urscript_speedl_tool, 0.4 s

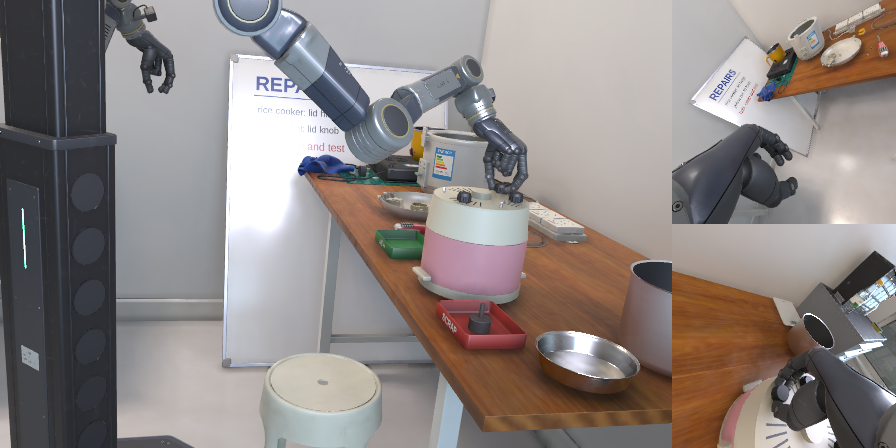R 362 252 1257, 0 100 1, 83 0 -55, 18, tips 14 29 124, 25 62 125, 6 63 125, -10 43 56, -22 42 51. L -429 147 1577, 0 100 0, -60 0 -80, 23, tips 15 -28 124, 24 -66 126, 7 -66 125, -10 -40 66, -22 -39 60. Base. Camera 460, 2 28 96, 100 -9 0

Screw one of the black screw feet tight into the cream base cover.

speedl(in_tool([0.003, -0.001, 0.000, -0.01, 0.00, 1.30]), a=5) # right
rq_move(245) # right
set_thumb([0.003, -0.001, 0.000]) # right
set_index([0.000, 0.000, 0.000]) # right
set_middle([0.000, 0.000, 0.000]) # right
set_ring([0.000, 0.000, 0.000]) # right
set_little([0.000, 0.000, 0.000]) # right
speedl(in_tool([-0.001, -0.001, 0.000, 0.00, 0.00, 0.00]), a=5) # left
rq_move(193) # left
set_thumb([0.000, 0.000, 0.000]) # left
set_index([0.000, 0.000, 0.000]) # left
set_middle([0.000, 0.000, 0.000]) # left
set_ring([0.000, 0.000, 0.000]) # left
set_little([0.000, 0.000, 0.000]) # left
set_base([0.000, 0.000, 0.000])
